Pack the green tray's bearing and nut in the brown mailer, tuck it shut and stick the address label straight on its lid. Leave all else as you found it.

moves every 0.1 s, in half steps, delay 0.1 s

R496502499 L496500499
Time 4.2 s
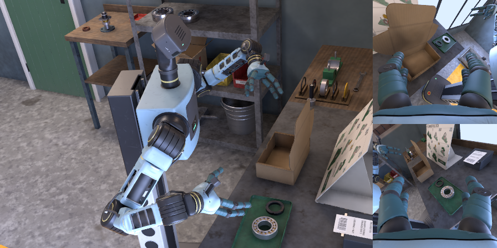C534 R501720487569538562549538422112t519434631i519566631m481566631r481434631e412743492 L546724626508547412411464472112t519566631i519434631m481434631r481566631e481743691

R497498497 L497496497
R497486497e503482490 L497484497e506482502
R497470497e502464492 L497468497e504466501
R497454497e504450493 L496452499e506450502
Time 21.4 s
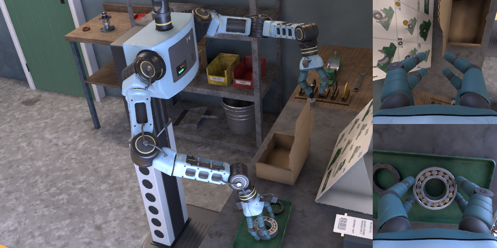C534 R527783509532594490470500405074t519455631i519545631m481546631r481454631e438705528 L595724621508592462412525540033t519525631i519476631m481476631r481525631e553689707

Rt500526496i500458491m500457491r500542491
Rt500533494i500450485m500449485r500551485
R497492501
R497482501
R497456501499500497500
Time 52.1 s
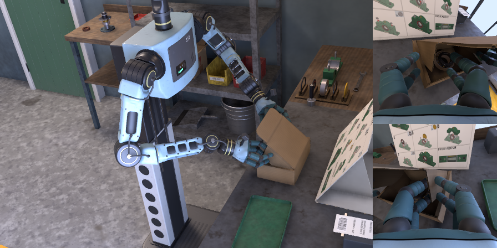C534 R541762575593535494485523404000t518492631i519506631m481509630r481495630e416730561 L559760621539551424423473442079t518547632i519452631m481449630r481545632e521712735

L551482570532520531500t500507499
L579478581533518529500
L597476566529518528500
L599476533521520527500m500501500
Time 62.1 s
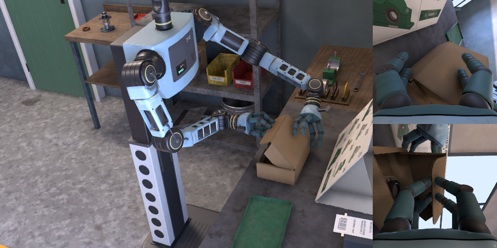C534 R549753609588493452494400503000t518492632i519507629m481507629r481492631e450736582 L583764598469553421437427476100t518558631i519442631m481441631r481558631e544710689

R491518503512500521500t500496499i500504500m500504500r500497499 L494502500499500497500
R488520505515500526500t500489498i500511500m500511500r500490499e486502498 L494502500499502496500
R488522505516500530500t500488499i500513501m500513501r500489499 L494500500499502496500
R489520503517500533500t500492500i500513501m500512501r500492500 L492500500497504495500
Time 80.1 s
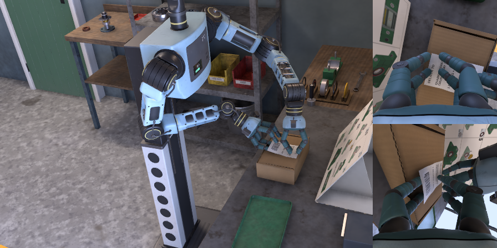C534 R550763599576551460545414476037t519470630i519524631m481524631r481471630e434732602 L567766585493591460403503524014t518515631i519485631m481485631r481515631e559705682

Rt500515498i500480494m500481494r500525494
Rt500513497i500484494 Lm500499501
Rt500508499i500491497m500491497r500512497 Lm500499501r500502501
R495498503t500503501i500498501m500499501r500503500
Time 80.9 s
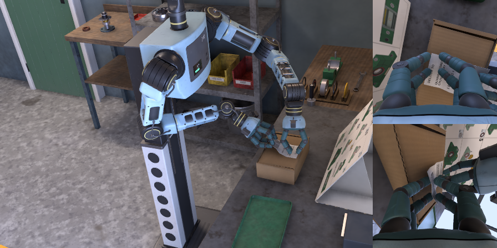C534 R549763599576551460546414476005t518485630i519506628m481509628r481490629e433732602 L567766585493591459403503524014t518515631i519485631m481485631r481514631e559705682

R496498501t500499501i500503502r500498502
R493500502i500502501m500502501 Lm500498501
R491500503
R487500507500498500500t500501500m500501501
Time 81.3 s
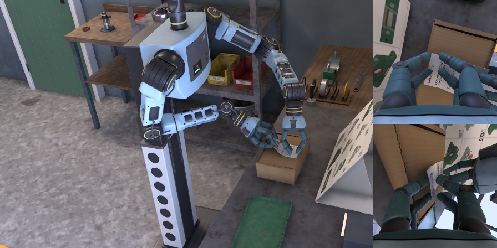C534 R549763599576551460546414476010t518484631i519510630m481512630r481488630e433731603 L567766585493591459403503524014t518515631i519485631m481485631r481515631e559705682

R482498509m500501501 Lr500503501
R477496514
R467496517m500501500r500500499
R467494519501500498500i500501500 Lm500499500
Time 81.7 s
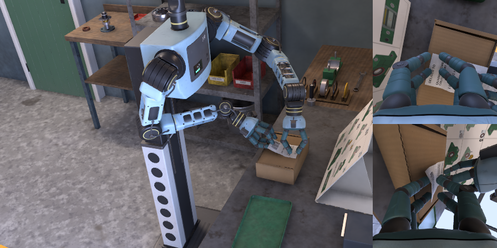C534 R547764600576551461546414477010t518484631i519510630m481513631r481486631e431731602 L567766585493591460403503524014t518515631i519485631m481485631r481518631e559705682

R469496513499500497500t500497500i500509501m500506500r500495499 Lr500497500
R476496509t500491500i500514501m500511501r500490499 Lm500501499r500493499
Rr500489498 Lr500491499
Rm500506500r500491498 Lr500490499
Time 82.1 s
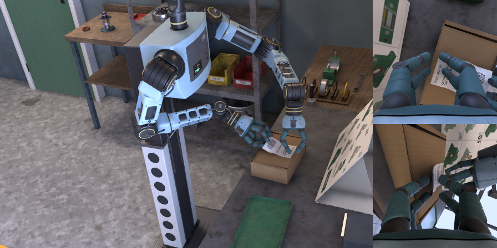C534 R543763602577550461545413477019t518481631i519517631m481518631r481480632e427730602 L567765585492591460403502524014t518515631i519485631m481484631r481523632e559705682

R491500503r500494498 Lr500489498
Rr500499500 Lr500488498
Rr500503501 Lr500489498
R503500499 Lr500491498
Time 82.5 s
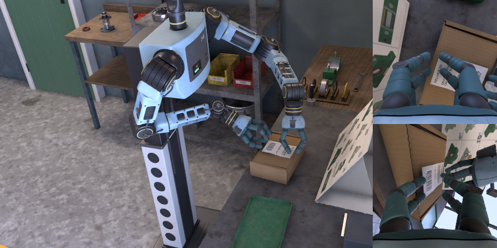C534 R542763603577550461545413477032t518476631i519524631m481524631r481472630e427729602 L567766585492591459403502524014t518515631i519485631m481485631r481517632e559705682

hold
R503500499
R504500499 Lr500497500
Lr500498500
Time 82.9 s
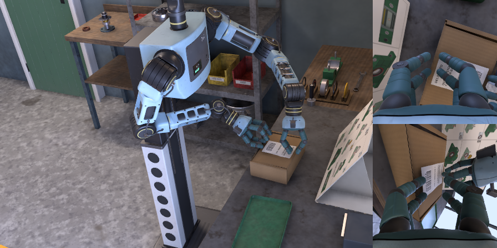C534 R542763603577550461545414477032t518476631i519524631m481524631r481475631e427729602 L567766585492591459403502524014t518515631i519485631m481485631r481511630e559705682

Lr500499500
Lr500500501
L502506501500500500500r500501501
Lr500502501
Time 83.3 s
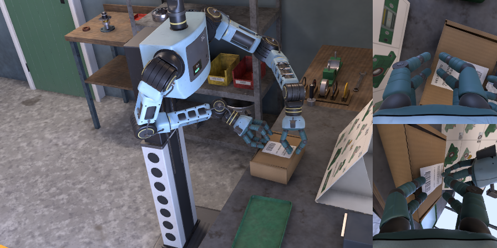C534 R543763603577550461545414477032t518476631i519524631m481524631r481476631e427729602 L567766585493591459403503524014t518515631i519485631m481485631r481511630e559705682

R498500499
R488500505501502498500 L495502503r500503501
R474498509499506497500e486494498 L486498506498504499500r500503501
R454494513497508495500 L469492511498508499500r500504501
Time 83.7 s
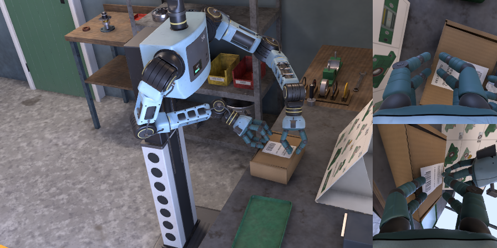C534 R542763603577550460544413477032t518476631i519524631m481524631r481476631e427729602 L567766585492591459403502524014t518515631i519485631m481485631r481511630e559705682

R436490516496510492500 L453484517500512500500r500505502
R425488504494510492500 L445484523
R424484489495506490500 L441490528r500501500
R426482469494504492500 L450500526500502500500
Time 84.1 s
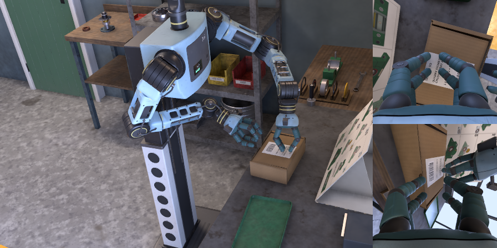C534 R532761605577546455540411477032t518476631i519524631m481524631r481476631e420726601 L560764588490591460404503529014t518515631i519485631m481485631r481516632e559705685

R428480457 L462508520
R430478449497500497500 L477512512
R435476446499500497500 L487514507
R448478452
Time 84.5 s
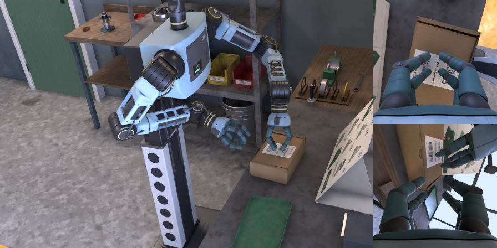C534 R519758597578543454537410478032t518476631i519524631m481524631r481476631e410721592 L554765591490591460404503529014t518515631i519485631m481485631r481515631e558707689

R463484465 L495508503
R479490479 L497504501
hold
hold
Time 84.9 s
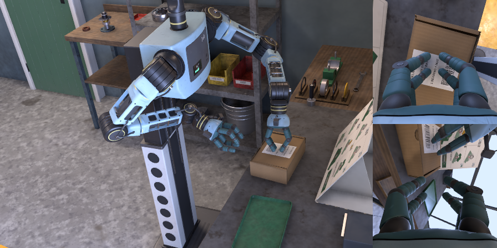C534 R513755591578543454537410478032t518476631i519524631m481524631r481476631e403716585 L553766592490591460404503529014t518515631i519485631m481485631r481515631e558707690

hold
R497500501
Lm500500501
Lt500510500i500491500m500490501r500510500
L499504502t500522500i500479500m500475500r500525500
Lt500531500i500469500m500458498r500541497
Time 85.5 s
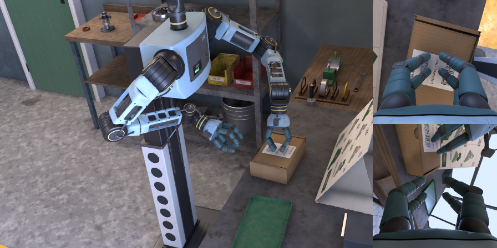C534 R513755591578543454536409478032t518476631i519524631m481524631r481476631e403716584 L553766592490591460404503529017t518517631i519483631m481485631r481517631e558707690

Lm500457496r500540496
Lm500463494r500523497
Lm500477493r500502500
Lm500503501r500492502
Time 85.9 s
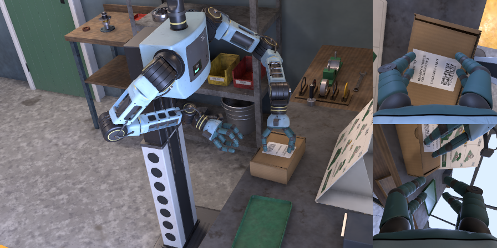C534 R513755591578543454536409478032t518476631i519524631m481524631r481476631e403716584 L553767592490591460404503529075t518547632i519455631m481443629r481557629e558708690

L497500501m500514504
Li500499500m500516505
Lr500496501
Lm500507502r500496501
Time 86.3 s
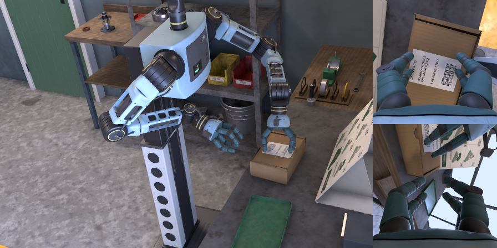C534 R513755591578543454536409478032t518476631i519524631m481524631r481476631e403716584 L553767592490591460404502529079t518548631i519453631m481446630r481551630e558708690

Lm500507501r500496501
L498500499m500507501
L497496501m500507501
L497492501m500507501r500497500
L501478511r500499500
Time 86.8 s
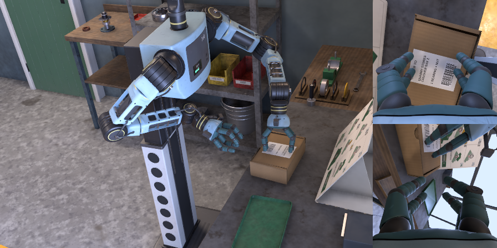C534 R513755591578543454536409478032t518476631i519524631m481524631r481476631e403716584 L553766592490591460404503529079t518548631i519452631m481451631r481548631e558708690

L508464521m500501500r500501500
L517448541m500497500
L523440560
L528436572
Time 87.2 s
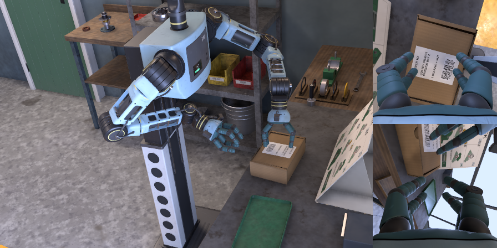C534 R513755591578543454536410478032t518476631i519524631m481524631r481476631e403716584 L555761595490591460404503529079t518548631i519452631m481455631r481547631e559706693

L531438577
L525448567
L520460550502502501500
L510476528
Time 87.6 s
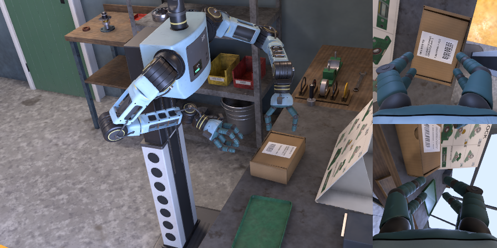C534 R513755591578543454536409478032t518476631i519524631m481524631r481476631e403716584 L560751607490591459404503529079t518548631i519452631m481452631r481548631e560700705

L504488514
hold
hold
hold
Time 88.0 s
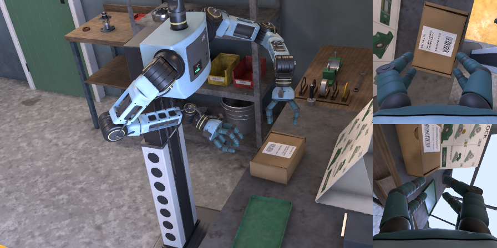C534 R513755591578543454537410478032t518476631i519524631m481524631r481476631e403716584 L561748610490591460405502530079t518548631i519452631m481452631r481548631e560698708

hold
hold
hold
hold
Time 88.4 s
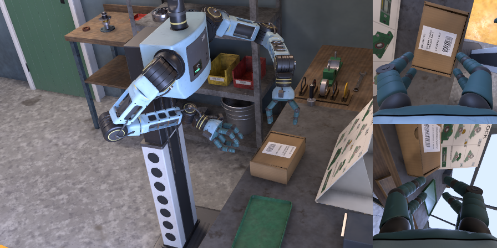C534 R513755591578543454537410478032t518476631i519524631m481524631r481476631e403716584 L561748611490591460405502530079t518548631i519452631m481452631r481548631e560698708

hold
hold
hold
hold
